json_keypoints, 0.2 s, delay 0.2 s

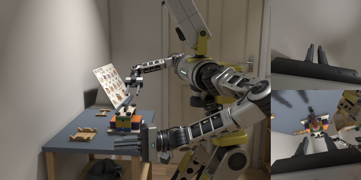R 300 -435 142, 22 79 -57, -96 27 0, 50. L 429 369 169, 100 0 0, 0 0 100, 13. Base. Camera 457 1155 511, -11 -97 -21, -99 11 -2
{"right": {"points": [274.3, -530.0, 210.7, 334.0, -444.1, 142.2, 266.7, -425.6, 142.3]}, "left": {"points": [309.3, 368.7, 169.3, 429.3, 369.1, 185.9, 429.3, 369.2, 152.8]}, "base": [0.0, 0.0, 0.000]}

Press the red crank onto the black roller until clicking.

{"done": true}
